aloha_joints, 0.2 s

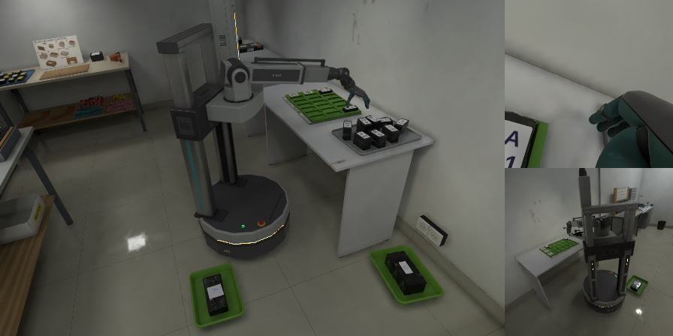R joints -37 80 128 -18 -47 31, 632 403 804, -1 1 -100, 97 24 -1, 93, tips 16 -7 122, 21 101 120, 4 102 123, -13 103 119, -28 99 100. Torso joints 611. Base. Camera 701 -1399 1587, -33 75 -57, 93 35 -8
[-0.640, 1.396, 0.128, -0.307, -0.815, 0.546, 1.00, 0.016, -0.007, 0.122, 0.021, 0.101, 0.120, 0.004, 0.102, 0.123, -0.013, 0.103, 0.119, -0.028, 0.099, 0.100, 0.611, 0.000, 0.000, 0.000]

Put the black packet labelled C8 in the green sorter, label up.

[-0.627, 1.414, 0.136, -0.448, -0.922, 0.802, 1.00, 0.015, -0.007, 0.122, 0.021, 0.101, 0.120, 0.004, 0.102, 0.123, -0.013, 0.103, 0.119, -0.028, 0.099, 0.100, 0.611, 0.000, 0.000, 0.000]
